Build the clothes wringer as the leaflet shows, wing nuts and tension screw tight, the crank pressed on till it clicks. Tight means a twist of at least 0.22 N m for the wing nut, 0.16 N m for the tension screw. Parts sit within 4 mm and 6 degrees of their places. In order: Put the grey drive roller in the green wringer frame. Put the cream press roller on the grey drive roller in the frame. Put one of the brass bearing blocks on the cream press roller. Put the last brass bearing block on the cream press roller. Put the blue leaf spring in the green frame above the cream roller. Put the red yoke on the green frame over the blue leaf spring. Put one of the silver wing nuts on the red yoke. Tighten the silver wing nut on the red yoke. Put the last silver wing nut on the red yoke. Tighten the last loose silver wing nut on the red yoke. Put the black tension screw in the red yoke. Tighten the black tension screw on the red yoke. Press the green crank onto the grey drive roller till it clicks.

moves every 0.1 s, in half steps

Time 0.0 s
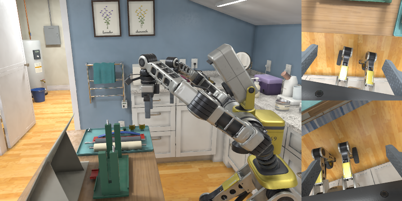C516 R527598586500600500510500599110e572576631 L494584492500600500510500599110e540562447

hold
R500498500 L500498500
R500490500e500490500 L500490500e500490500
R500480500e500478500 L500480500e500480500
R500470500e500470500 L500470500e499470498
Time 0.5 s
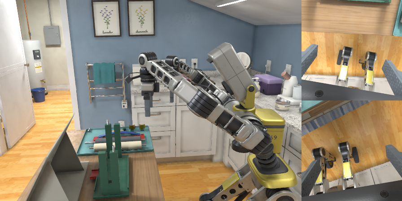C516 R527596586500600500510500599110e573574631 L494582492500600500510500599110e540560447

R500464500e500462500 L500464500e499462498
R500456500e500456500 L500456500e501456502
R500448500e498454497 L500448500e502454506
R500450500e498456497 L500450500e502456506
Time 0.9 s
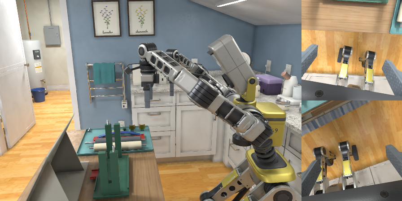C516 R527586586500600500510500599110e572564631 L494572492500600500510500600110e540550448

R500458500e500460500 L500456500e501460502
R500460500e500460500 L500460500e500460500
R500458500e500460500 L500460500e500460500
R500462500e500460500 L500462500e500460500
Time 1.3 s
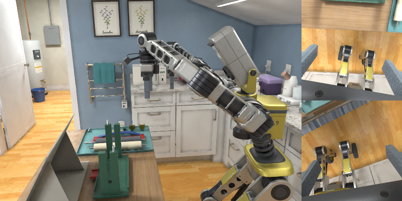C516 R527576586500600500510500599110e572555631 L494562492500600500510500599110e540541448

R500464500e501462502 L500464500e499462498
R500462500e500460500 L500462500e500460500
R500462500e500462500 L500462500e500460500
R500460500e500460500 L500458500e500460500
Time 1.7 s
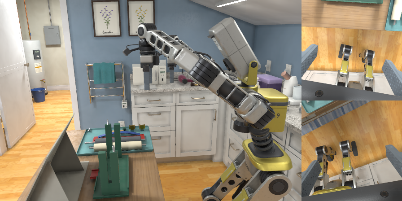C516 R527568586500600500510500599110e572546631 L494554492500600500510500599110e540532448

R500460500e500460500 L500460500e499460498
R500460500e500460500 L500462500e500460500
R500462500e500462500 L500464500e500462500
R500462500e500462500 L500462500e500462500
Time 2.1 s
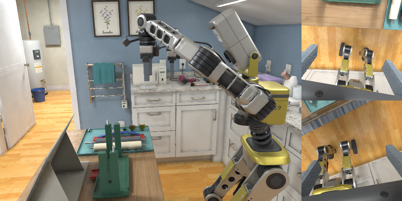C516 R527559586500600500510500599110e572538631 L494545492500600500510500599110e540523448

R500462500e500462500 L500460500e498462501
R500462500e500462500 L500462500e500462500
R500464500e500462500 L500464500e500462500
R500464500e500462500 L500464500e500462500
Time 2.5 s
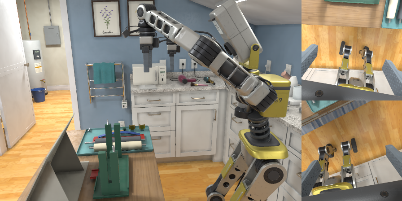C516 R527550586500600500510500599110e572529631 L494536492500600500510500599110e540515448

R500462500e500462500 L500462500e500462500
R500462500e500462500 L500462500e500462500
R500464500e500464500 L500464500e499462498
R500470500e500466503 L500470500e498464494
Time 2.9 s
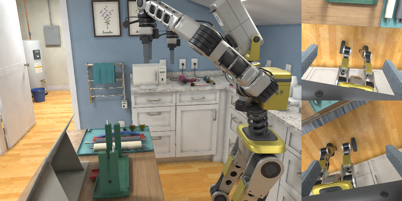C516 R527542586500600500510500599110e572521631 L494528492500600500510500599110e540507448

R500478500e502472503 L500478500e497472492
R500490500e501484502 L500488500e498486497
Le500496500
hold
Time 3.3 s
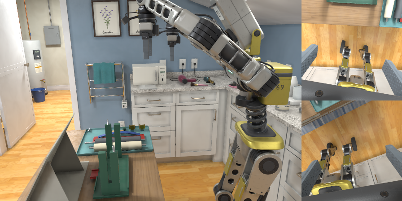C516 R527539586500600500510500599110e573517631 L494525492500600500510500599110e540503447

hold
hold
L500500500 B500500498
R500498500 B500500492
B500500484
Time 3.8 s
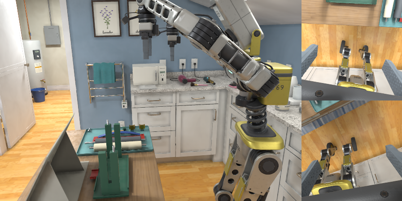C516 R528539587500600500511500599110e574517632 L493525493500600500511500599110e539503448

B500500476
R501500502 B500500468
B500500460
R501500502 L500500503 B500500453
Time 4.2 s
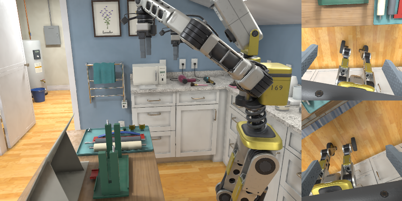C516 R535539595500600500521500598110e585517635 L492525505500600500521500598110e533503455

B500500446
B500500440
B500500435
B500500431
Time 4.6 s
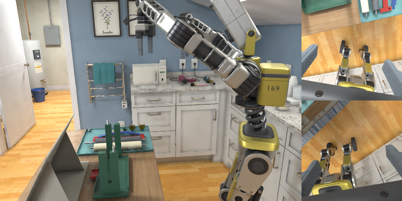C516 R551539608500600500538500592110e607517639 L492525528500600500538500592110e523503472

L501498502 B500500427
R501500502 B500500423
B500500421
B500500420
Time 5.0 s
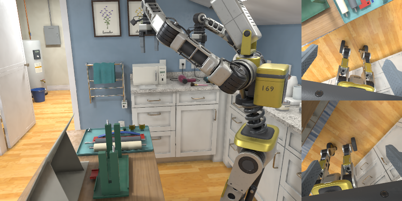C516 R574539621500600500559500581110e636517638 L498525557500600500559500581110e515503495

B500500420
B500500420
B500500421
B500500423
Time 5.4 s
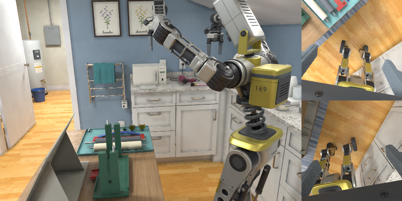C516 R601539628500600500577500564110e665517629 L511525585500600500577500564110e513503521

B500500426
B500500430
B500500435
B500500441
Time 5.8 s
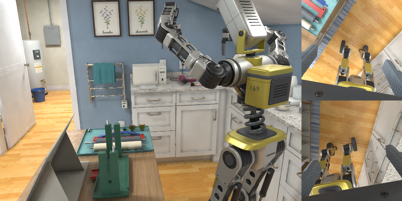C516 R626539629500600500589500546110e689517615 L529525606500600500589500546110e516503543

B500500446
L497500500 B500500452
B500500460
R497500500 L499500498 B500500468
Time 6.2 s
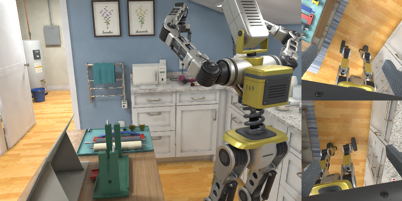C516 R642539626500600500595500532110e703517603 L543525618500600500595500532110e521503558

B500500475
B500500483
R498500501 L497500500 B500500492
B504500501
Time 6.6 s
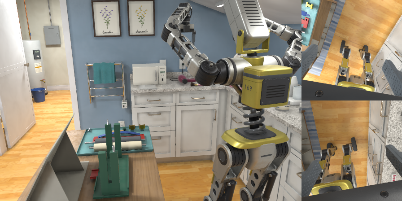C516 R648539625500600500596500526110e707517599 L549525622500600500596500527110e523503563

B513500511
R498500501 B525500522
B537501531
R496502505 B547502539
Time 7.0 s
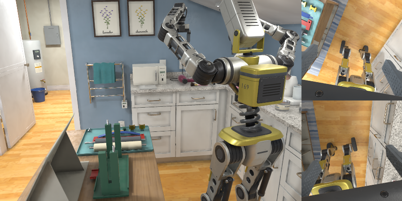C516 R639539636500600500595500532110e699517614 L540525627500600500595500532110e517503567

L496502501 B554502545
B559503550
R498500501 B562503552
B562503552
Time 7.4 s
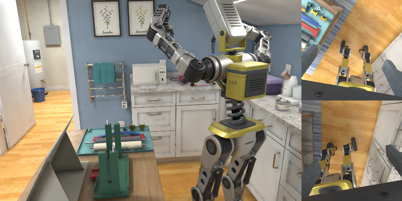C516 R611539662500600500589500546110e674517649 L515525638500600500589500546110e502503575

B559503549
B553502545
B545502539
B535501530
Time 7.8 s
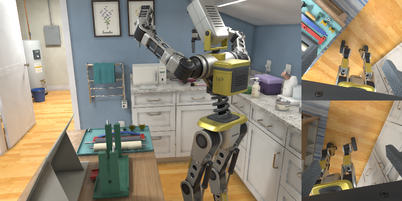C516 R582539683500600500581500558110e647517679 L490525646500600500581500558110e487503581

B524501520
B512500511
R506498498 L504498499 B504500507
B502500512
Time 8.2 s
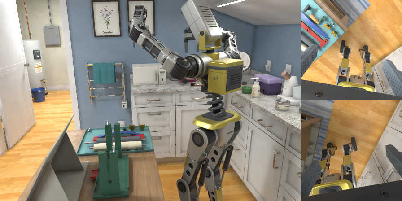C516 R574539688500600500579500562110e638517687 L483525647500600500579500562110e482503583

R502500499 B504500525
B508500539
R494500499 L496502498 B510500550
L498500497 B512501558
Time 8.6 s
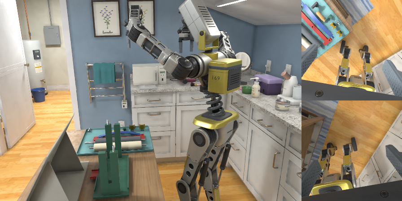C516 R560539688500600500571500570110e624517694 L474525637500600500571500570110e480503573

B513501565
B514501571
B515501574
B515501574
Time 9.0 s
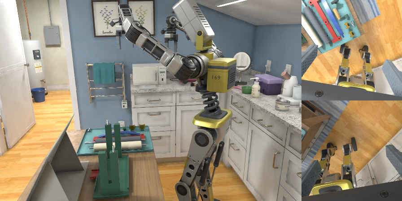C516 R532539684500600500555500584110e593517704 L459525616500600500555500584110e479503555

R499500498 B514500571
B513500567
B512501561
R501500502 B510501552
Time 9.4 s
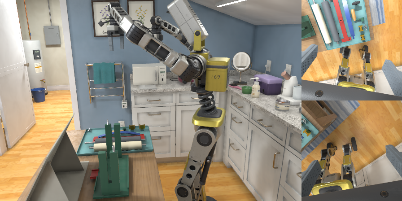C516 R506539675500600500536500593110e562517707 L450525593500600500536500593110e482503537

B508501542
B506500531
B503500518
L500500503
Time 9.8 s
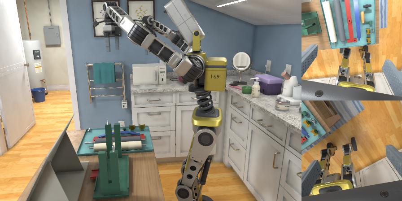C516 R495539668500600500527500596110e547517706 L447525581500600500526500596110e485503529

R504500502 L501500504
hold
L500500500
hold
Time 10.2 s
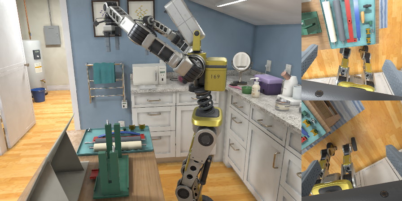C516 R496539669500600500527500596110e548517706 L447525582500600500527500596110e485503530

hold
hold
L498516497500498500500e502500489
L497534492500496500493e504500478
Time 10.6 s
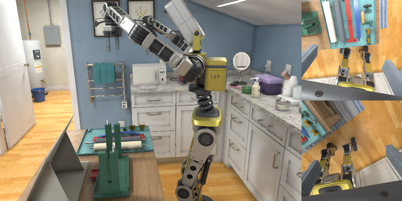C516 R496539669500600500527500596110e548517706 L447526581500600500526500597110e485503529

L493562488500494500500e504502465
L491584481500492500494e497514455
L489598478500490500500e490530453
L489602478500490500495e487538458
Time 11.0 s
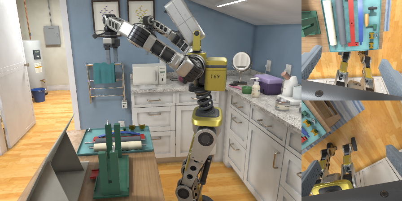C516 R496539669500600500527500596110e548517706 L445544578500600500520500598097e484506520

L489602478502490499500e487540462
L489602478500490500494e490540465
L491602477500490500500e489540471
L489602478500488500495e490540473
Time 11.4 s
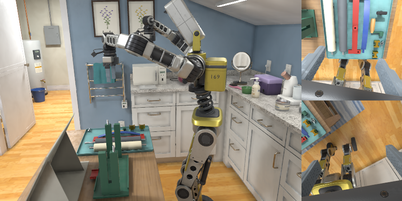C516 R496539669500600500527500596110e548517706 L443567573500600500512500599086e481515512

L489602478500488500500e489540478
L489604478500490500494e491540481
L489602478500490500500e491542484
L489602478500490500495e491544487
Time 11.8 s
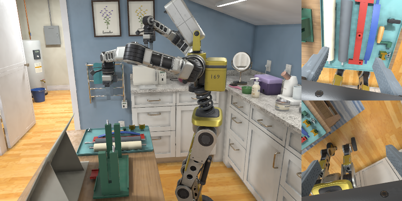C516 R496539669500600500527500596110e548517706 L440590568500600500504500600075e479524508

L491602477500490500500e491542491
L489602478501490502495e493542493
L489598478501490502500e492540499
L490592480500490500500
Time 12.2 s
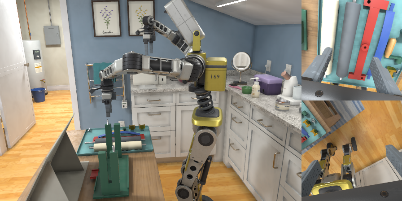C516 R496539669500600500527500596110e548517706 L438613563500600500496500600065e477534507

L492568486500492500500
L496542491
L499520496
L499506498500498500503
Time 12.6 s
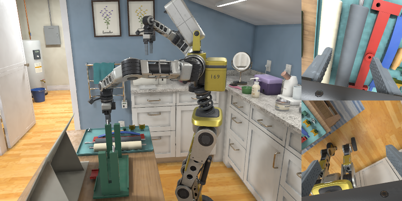C516 R496539669500600500527500596110e548517706 L437624561500600500492500600065e476539508

hold
L500498500500500500495
hold
hold
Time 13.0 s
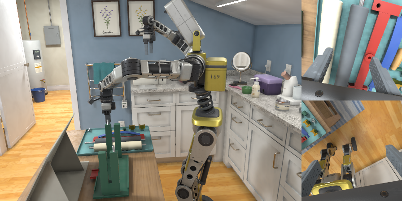C516 R496539669500600500527500596110e548517706 L437623561500600500492500600063e476539508

hold
L508512501
L517526503500500500494
L530542503
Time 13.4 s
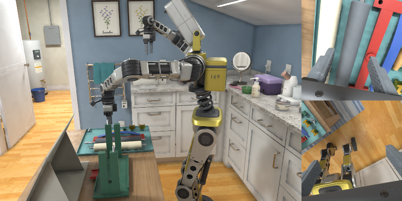C516 R496539669500600500527500596110e548517706 L439627561500600500492500600057e476540508

L540556503500502500497
L542564504
L538564505
L525560504
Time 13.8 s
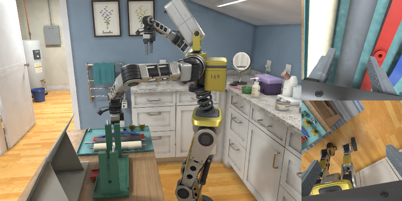C516 R496539669500600500527500596110e548517706 L448641562501600500492500600054e475546508

L514554502
L506546501
L500536500501500502503
L499524498
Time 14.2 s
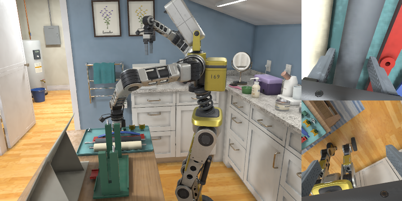C516 R496539669500600500527500596110e548517706 L449651562500600500492500600057e475551510

L500516500
L498508501500500500496
L500502500
hold
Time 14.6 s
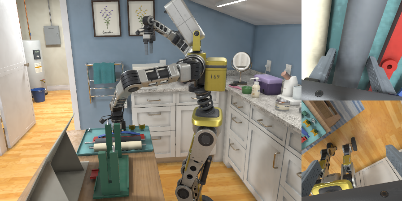C516 R496539669500600500527500596110e548517706 L449652562500600500492500600053e475553511

L500500500500500500460
L500500500500500500460
L500500500500500500490
L500500500500500500490
L500498500500500500490
L500488500
L500474500
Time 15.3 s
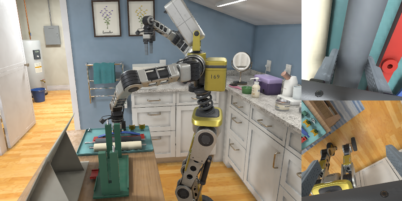C516 R495539669500600500527500596110e548517706 L449652562500600500492500600045e475552511

L498448501
L500428503
L498436501
L498456501
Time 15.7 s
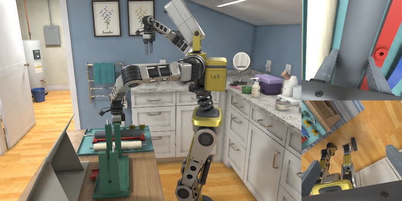C516 R496539669500600500527500596110e548517706 L449639562500600500492500600045e476546507

L500478500
L501490502
hold
hold
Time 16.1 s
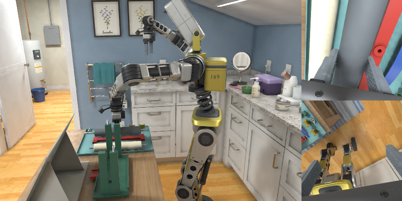C516 R495539669500600500527500596110e548517706 L449637562500600500492500600045e476545506

L504484495500496500500
L506468488500492500500
L512442479500486500500
L520422470500482500500
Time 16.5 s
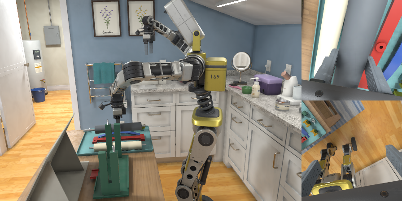C516 R495539669500600500527500596110e548517706 L451628559500600500484500599045e478542502

L523408464500478500500
L525404462500476500500e540460449
L523402461500474500500e544460451
L525400460500474500500
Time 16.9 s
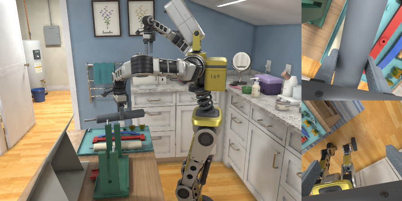C516 R495539669500600500527500596110e548517706 L456607550500600500466499594045e487533490

L525402457500474500500
L524410451499470498500
L520426446499466498500
L515444442500464500500
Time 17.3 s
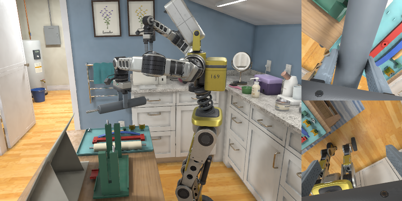C516 R496539669500600500527500596110e548517706 L461590539500600501444499583045e499531479

L511460440500464500500
L508472440499464498500
L505482439497464500500
L503490439498464501500
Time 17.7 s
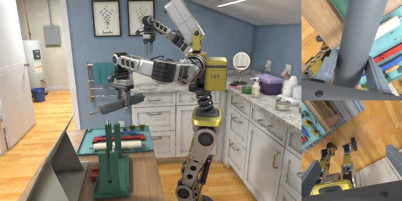C516 R495539669500600500527500596110e548517706 L463585525500600500424500565045e508536471

L501494440500464500500
L501496440500462500500
L498502440500462500500
L493504439500464500500
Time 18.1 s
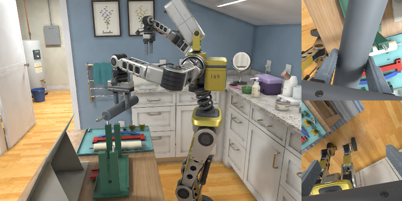C516 R496539669500600500527500596110e548517706 L462586512500600501408500540045e517542467

L490508438499464498500
L485512439498464501500
L478518439498464501500
L473522438500464500500
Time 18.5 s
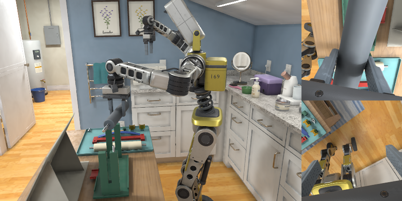C516 R496539669500600500527500596110e548517706 L458590498500600500401500513045e521546465

L468526442500468500500
L468528449498472501500
L474520464498480501500
L485510479500488500500
